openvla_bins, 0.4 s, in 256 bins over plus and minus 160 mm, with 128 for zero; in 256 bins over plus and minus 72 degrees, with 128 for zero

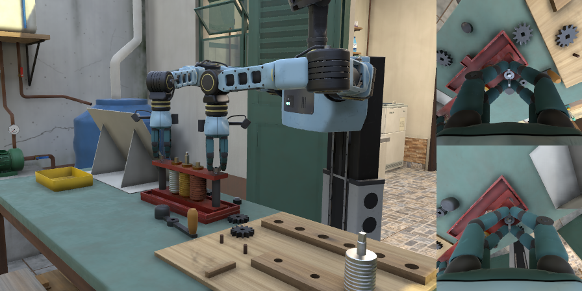R -177 23 1271, 0 99 15, -6 -15 99, 0, tips 19 -7 131, 19 8 131, -19 8 131, -19 -7 131. L -5 53 1091, 0 99 16, 6 16 -99, 0, tips 19 7 131, 19 -8 131, -19 -7 131, -19 8 131. Base. Camera 363, 0 -99 -15

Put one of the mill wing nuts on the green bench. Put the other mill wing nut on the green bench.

128 124 127 128 128 128 0 128 133 125 128 120 122 128 120 122 128 136 122 128 125 127 128 128 128 0 128 123 125 128 136 123 128 136 122 128 120 123 128 128 128
